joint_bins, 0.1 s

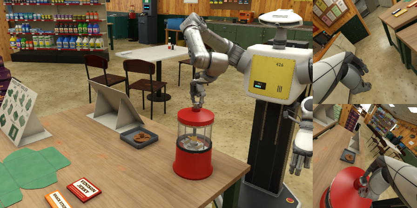R joints 117 41 -116 77 -62 105 -18, 588 -165 351, -1 0 -100, -47 -88 0, 23, tips 14 24 134, 16 78 135, 7 47 79, -11 44 71. L joints 82 76 -100 131 39 -64 101, 600 276 204, 0 0 -100, -99 -17 0, 30, tips 15 -27 134, 25 -73 135, 7 -74 135, -11 -44 71. Torso joints 682. Base. Camera 1569 411 794, -72 -59 -37, -64 77 0

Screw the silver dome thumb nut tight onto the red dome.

131 133 132 143 110 118 104 55 128 128 128 128 128 128 128 128 128 128 128 128 128 128 128 128 128 128 128 75 128 128 128 128 128 128 128 128 128 128 128 128 128 128 128 128
